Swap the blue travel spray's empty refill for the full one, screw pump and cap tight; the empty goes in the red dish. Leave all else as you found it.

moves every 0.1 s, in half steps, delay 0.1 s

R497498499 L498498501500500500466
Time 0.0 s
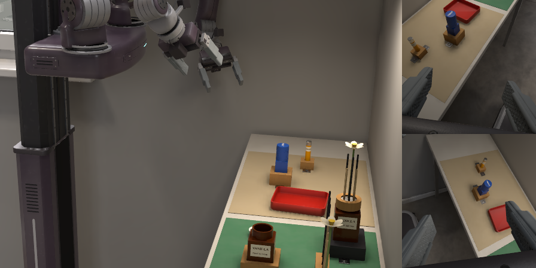C520 R504605666554571546583465457094e449503661 L524639745529563428404517477094e508534788

L498498501502500496500
L499500503508498490500
L499500503515496483500
L500500504523496476500
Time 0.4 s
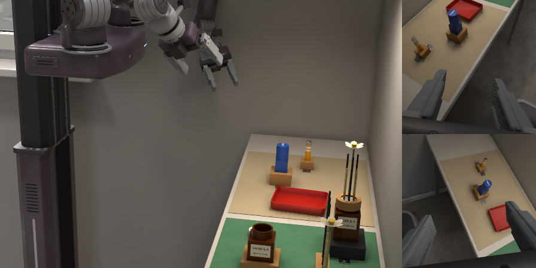C520 R504605666554571546583465457094e449503661 L524639745533564431405523477060e508533787

L503500505526496474500
L503500505529496474500
L502500506529494474500
L502500506527494475500
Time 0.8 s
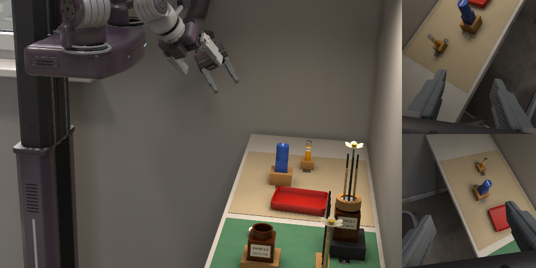C520 R504605665554571546583465457094e449503661 L525640746545569443411542480060e505531780

L504498507528494477500
L503498508531494478500
L503498508531494478500
L503498508529492479500
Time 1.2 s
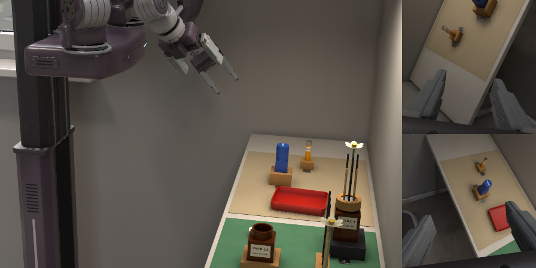C520 R504605665554571546583465457094e449503661 L526640748561569462423562489060e502531770

L502498506525492484500
L500498507520494487500
L500498504512496492500
L499500503505498497500
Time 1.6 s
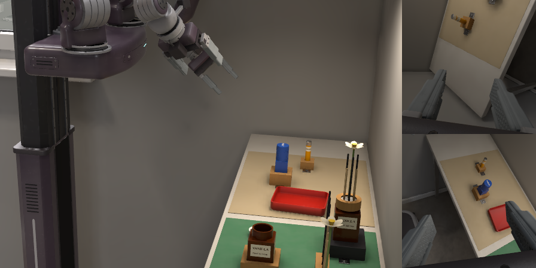C520 R504605665554571546583465457094e449503661 L527639749571567477431572497060e499533759

hold
hold
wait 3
L497496502
hold
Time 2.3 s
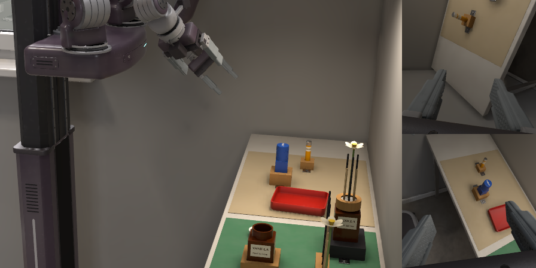C520 R504605665554571546583465457094e449503661 L527639749571567478431573497060e499534757

L497498502
hold
hold
B501499500
B508493500
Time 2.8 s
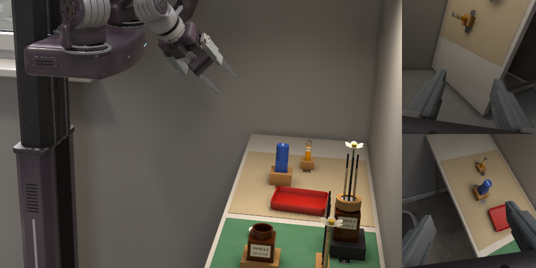C520 R504605665554571546583465457094e449503661 L526639749571567478431572497060e499533758

B519482500
R504502495 B529472500
B534467500
B534468500
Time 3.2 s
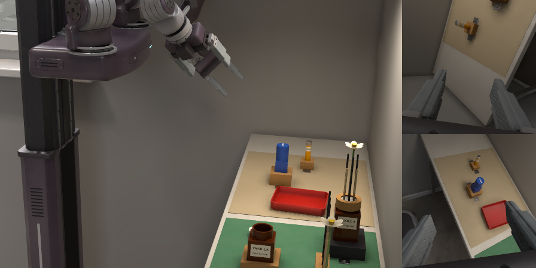C520 R508604659554571545583464457094e455503653 L531639743571566478431573497060e505533749

L501500497 B527475500
B515486500
hold
hold
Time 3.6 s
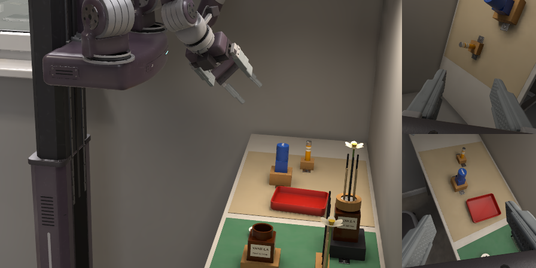C520 R521606642553571546583466456094e464503640 L543640726571567479431572498060e514534737

hold
hold
hold
hold
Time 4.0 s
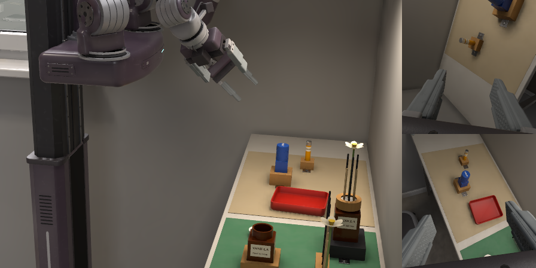C520 R518604646554571546583465457094e464503641 L541639730571566478431573497060e514534737

hold
hold
hold
R498504501499504506466 L501502494504506502500
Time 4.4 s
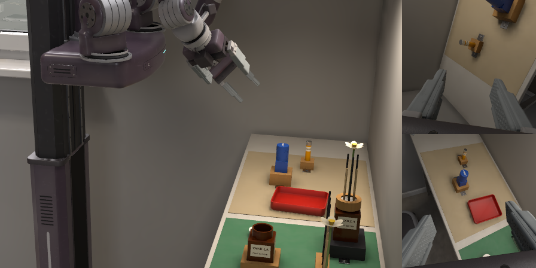C520 R519605645554571546583465457094e464503640 L542639728571567478431572497060e514533737

R506514494497510514500 L510506479512514507500
R510524489495514522500 L513512465516520511500
R508530487493518530500 L516514459520524513500
R508530487492520532500 L516514459521528515500
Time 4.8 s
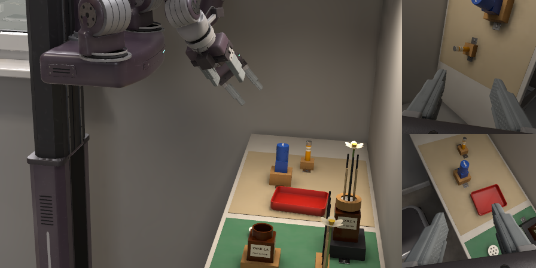C520 R520609643547578540583475451060e466503641 L544641723565573477428568512060e513531734

R508528490492518532500 L516512461521530515500
R506528491492518532500 L513512465521530515500
R506528491489518531500 L513512465521528515500
R507528488489516531500 L513512465520528516500
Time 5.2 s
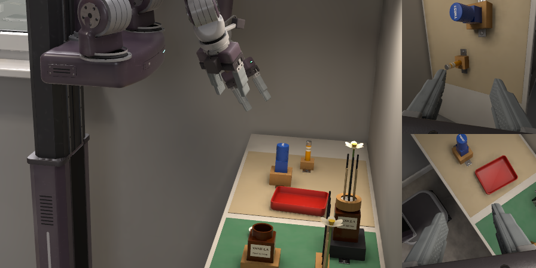C520 R522615641533589531581490442060e473503641 L547644715553582477426557536060e513528730

R507528488489516531500 L512512464520530516500
R505528490488516529500 L513512465520530516500
R506528491488516529500 L513512465520530516500
R506526491488514529500 L513510465517530515500
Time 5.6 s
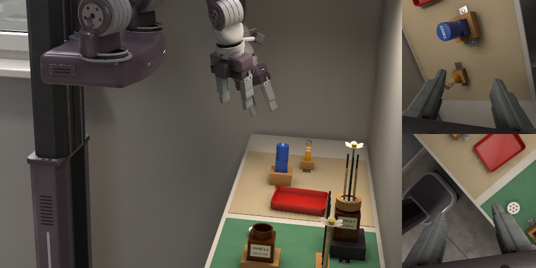C520 R524622638512597519573504432060e483506642 L551648706536591482432539562060e514528726

R505526490485514529500 L512510466517530515500
R508532487486514526500 L513510468517530515500
R514538484487512520500 L513510465515530516500
R522550483488512510500 L512512464515530516500
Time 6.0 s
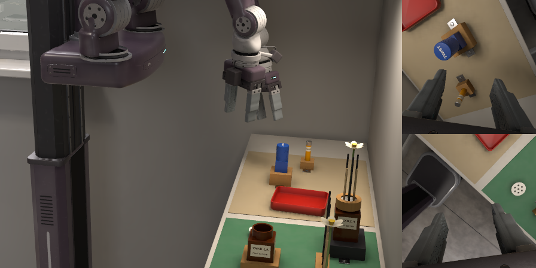C520 R526629635493599509565512425060e493513642 L554650699521597488445522580060e516531721

R532562479487514499500 L512510464515530516500
R540576474490514488500 L513510465514530517500
R546582472491512479500 L512510466511528517500
R541572476493510478500 L510508475509522513500
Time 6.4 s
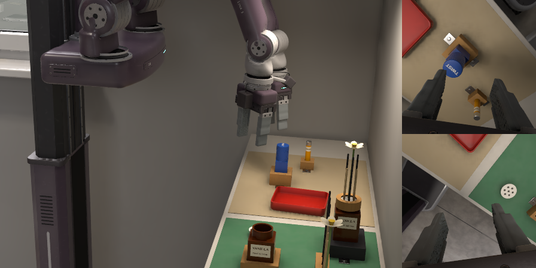C520 R534645630495600502557504418060e504524640 L558653690506600496463506593060e519538716

R530550483494508483500 L505504482507516510500
R515524493 L502500492503510505500
R503506501
hold
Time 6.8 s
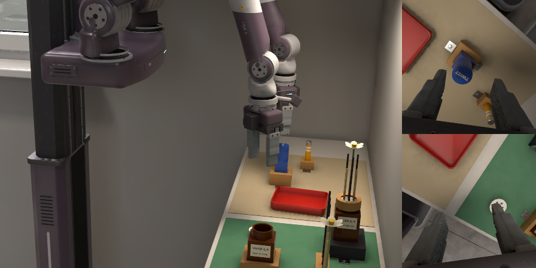C520 R540654626504600498554497416060e509534638 L559654687500600500473500596060e521544712

hold
hold
hold
R498496501
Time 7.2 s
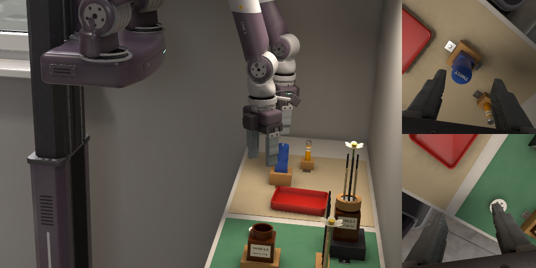C520 R540654627504600498554496416060e509534638 L559654687500600500473500596060e521544712

L499498503
hold
hold
hold
L507526496
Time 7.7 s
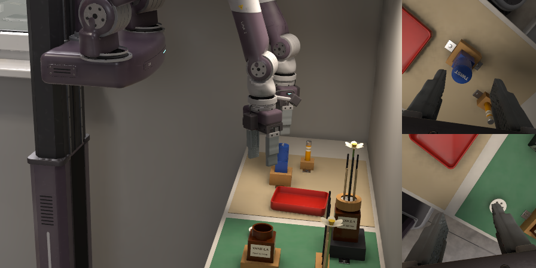C520 R540654626504600498554496416060e509534638 L559654687500600500473500596060e521544712

L515554490500498500490
L513570491
L508570497
L503556501
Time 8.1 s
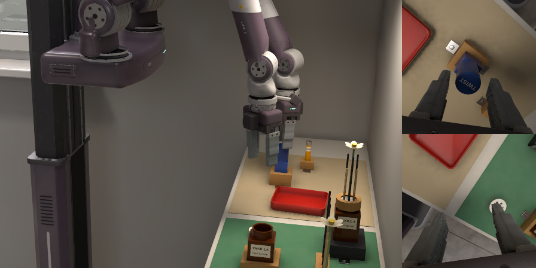C520 R540654626504600498554496416060e509534638 L562666685499600500472500596050e524554711

L498538501
L497518502
hold
hold
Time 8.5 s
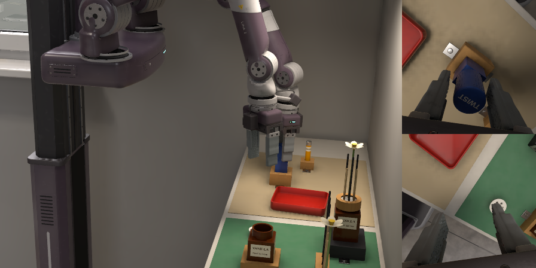C520 R540654626504600498554496416060e509534638 L562673685499600500472500596050e525562710

L498498501500500500460
L498498501500500500460
L498498501499500498462
hold
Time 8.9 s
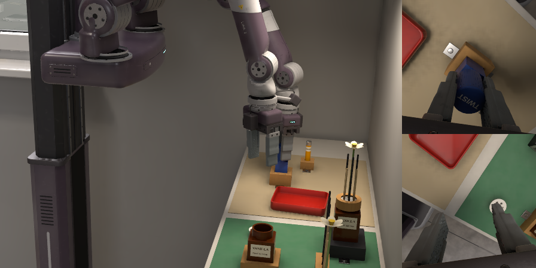C520 R540654626504600498554496416060e509534638 L562673685499600500472500596033e525562710

L499498503500494500500
L499498503500454500500
L498498501500412500500
L498498501502394499500
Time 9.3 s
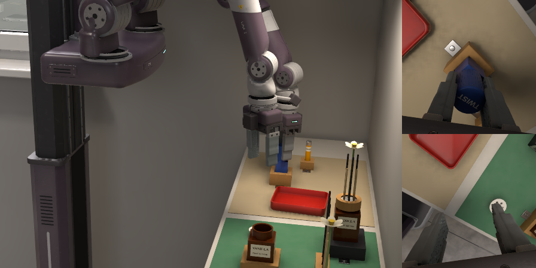C520 R540654626504600498554496416060e509534638 L562673685500600500450500587033e525562710

L498498501502390499500
L498498501499390498500
L499498503499390498500
L499498503500390500500
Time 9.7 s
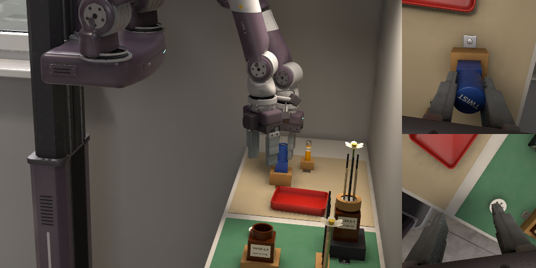C520 R540654626504600498554496416060e509534638 L562673685500600500405500533033e525562710

L498498501500390500500
L498498501502390499500
L498498501502398499500
L499498503499436498500
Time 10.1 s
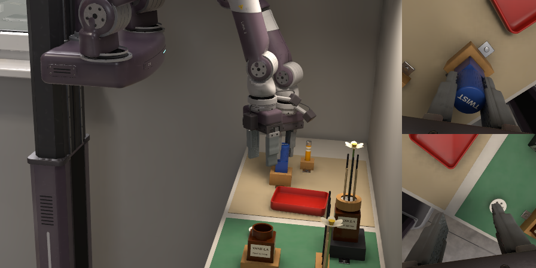C520 R540654626504600498554496416060e509534638 L562673685500600500417500444033e524562710

L499498503499478498512
hold
hold
hold
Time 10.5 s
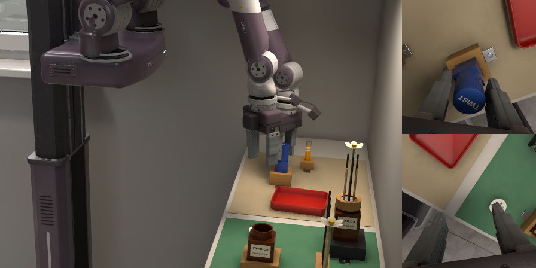C520 R540654626504600498554496416060e509534638 L562673685500600500429500430045e524562710

L497498502500508500500
L497498502500542500500
L498498501500580500500
L498498501500598500500
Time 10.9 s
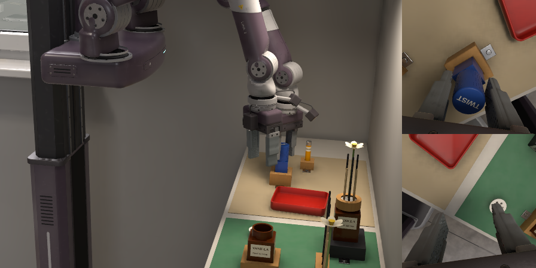C520 R540654626504600498554496416060e509534638 L562673685500600500415500447045e524562710

L499498503500602500500
L499498503500602500500
L497498502498602501500
L497498502498602501500
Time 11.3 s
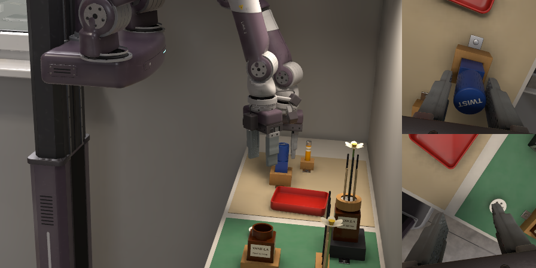C520 R540654626504600498554496416060e509534638 L562673685500600500402500520045e524562710

L499498503500602500500
L499498503500602500500
L497498502500602500500
L498498501500602500500
